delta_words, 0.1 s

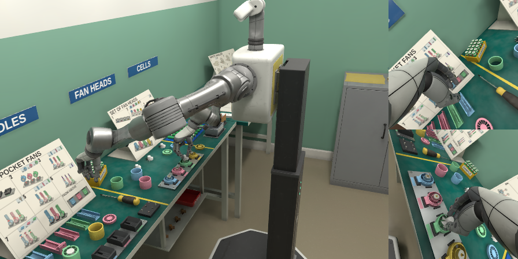R -79 796 1518, 4 100 1, -97 4 -25, 13, tips 16 33 134, 26 62 134, 7 63 135, -11 46 60. L -426 694 1157, 0 100 0, 79 0 -61, 22, tips 15 -32 134, 26 -69 135, 7 -70 135, -11 -44 71. Base. Camera 863, -1 40 92, 100 4 0

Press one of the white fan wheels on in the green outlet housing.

R right 1 down 1 away 1 tipaway 0 open 7t499496500i500505501m500504500r500500500 L right 0 tipaway 0 open 1t500500500i500500500m500501500r500500500 B500500500
